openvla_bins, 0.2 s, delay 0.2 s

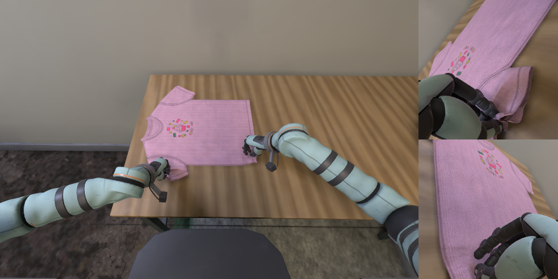R 147 50 677, 0 56 83, -69 -60 41, 3, tips 11 33 101, 20 49 106, 3 48 104. L -152 122 644, 1 54 84, -25 81 -52, 0, tips 14 -37 103, 18 -48 105, 3 -43 103. Base. Head 0 52. Camera 615, 0 -56 -83

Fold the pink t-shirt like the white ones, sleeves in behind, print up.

128 127 128 126 130 127 70 129 127 129 127 130 127 128 130 128 128 128 128 128 128 128 0 128 128 128 128 128 128 128 128 128 128 128 128 128 128
